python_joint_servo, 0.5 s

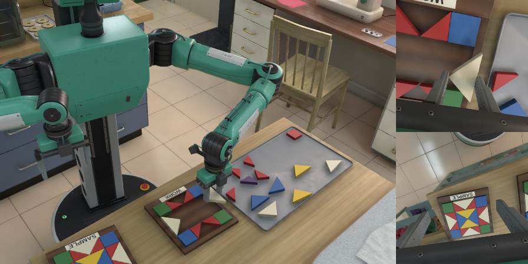R joints 105 56 -86 126 -74 98 -109, 443 -234 1041, 0 0 -100, 0 100 0, 110. L joints 83 42 -93 105 82 -83 71, 563 182 837, 0 0 -100, -13 99 0, 44. Torso joints 571. Base. Camera 1350 -375 1853, -67 41 -62, 50 86 4
right.servo_j([1.832, 0.984, -1.507, 2.193, -1.289, 1.713, -1.908])
right.gripper.move(0.110)
left.servo_j([1.448, 0.734, -1.631, 1.836, 1.438, -1.451, 1.246])
left.gripper.move(0.044)
torso.move(0.571)
base.move(0.000, 0.000, 0.000)

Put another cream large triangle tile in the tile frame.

left.servo_j([1.437, 0.706, -1.634, 1.823, 1.427, -1.447, 1.253])
left.gripper.move(0.038)
